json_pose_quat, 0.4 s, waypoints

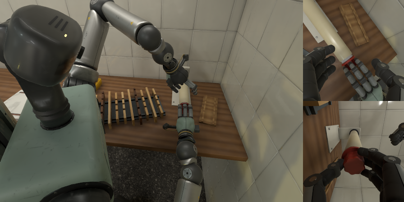R 511 184 119, 46 89 -1, -7 4 100, 33, tips 0 -25 145, 23 16 145, 0 26 147, -23 18 145. L 515 204 230, 57 9 -82, 37 -92 15, 72, tips 0 45 145, 23 -44 147, 0 -44 146, -23 -44 147. Base. Camera 162 -315 630, 27 75 -61, 94 -34 0
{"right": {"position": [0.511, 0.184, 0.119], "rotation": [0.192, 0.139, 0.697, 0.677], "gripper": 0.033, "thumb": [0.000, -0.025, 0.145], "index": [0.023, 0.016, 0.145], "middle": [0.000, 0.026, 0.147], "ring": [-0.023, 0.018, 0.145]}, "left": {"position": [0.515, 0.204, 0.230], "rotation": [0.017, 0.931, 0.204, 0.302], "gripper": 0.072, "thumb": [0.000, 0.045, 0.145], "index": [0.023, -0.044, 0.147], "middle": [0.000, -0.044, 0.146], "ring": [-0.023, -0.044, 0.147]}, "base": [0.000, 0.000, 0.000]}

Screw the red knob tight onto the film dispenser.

{"right": {"position": [0.512, 0.183, 0.120], "rotation": [-0.144, 0.444, 0.551, 0.691], "gripper": 0.017, "thumb": [0.000, -0.014, 0.142], "index": [0.023, 0.018, 0.146], "middle": [0.000, 0.016, 0.145], "ring": [-0.023, 0.019, 0.145]}, "left": {"position": [0.516, 0.203, 0.230], "rotation": [0.017, 0.930, 0.207, 0.303], "gripper": 0.073, "thumb": [0.000, 0.046, 0.145], "middle": [0.000, -0.045, 0.147], "ring": [-0.023, -0.045, 0.147]}}
